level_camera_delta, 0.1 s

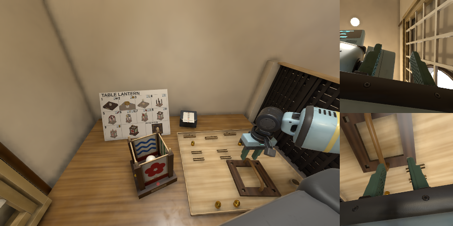R 349 477 349, 1 100 0, -100 1 -1, 39. L -284 405 -73, -19 -88 45, -96 7 -26, 52. Base. Camera 1455, 0 57 82, 100 0 0

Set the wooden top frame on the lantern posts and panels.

R528507499499502499500 L500500500 B500500500
